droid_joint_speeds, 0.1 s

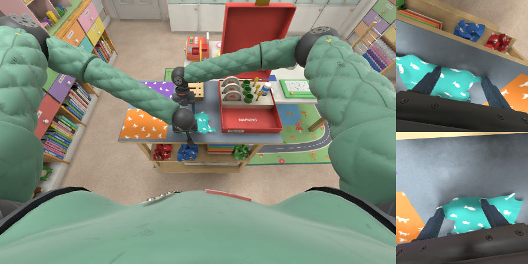R joints 81 18 -110 97 95 -75 -112, 623 68 775, -31 -5 -95, 17 -99 0, 76. L joints 86 30 -126 130 -137 73 -60, 517 61 775, 31 3 -95, -10 100 0, 83. Torso joints 711. Base. Head 0 60. Camera 128 1 1453, 49 0 -87, 0 -100 0

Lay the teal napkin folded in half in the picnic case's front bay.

[-0.01, 0.00, 0.01, -0.02, 0.02, 0.00, 0.03, 0.31, 0.00, 0.01, -0.02, 0.03, -0.03, 0.00, -0.01, 0.23, -0.001, 0.000, 0.000, 0.00, 0.00, 0.00]
